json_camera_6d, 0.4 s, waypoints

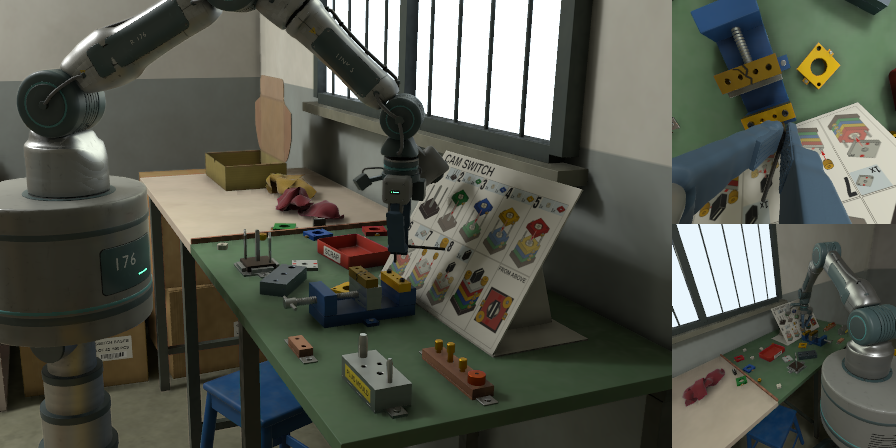R 117 46 1395, 0 96 30, 24 -29 93, 4. Base. Camera 509, 1 -97 -25
{"arm": {"position": [0.117, 0.046, 1.395], "rotation": [-0.970, -0.074, 0.232, 0.244, -0.286, 0.927], "gripper": 0.004}, "base": [0.000, 0.000, 0.000]}

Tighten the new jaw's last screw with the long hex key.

{"arm": {"position": [0.108, 0.059, 1.403], "rotation": [-0.956, -0.079, 0.283, 0.294, -0.284, 0.913], "gripper": 0.000}, "base": [0.001, 0.000, 0.000]}
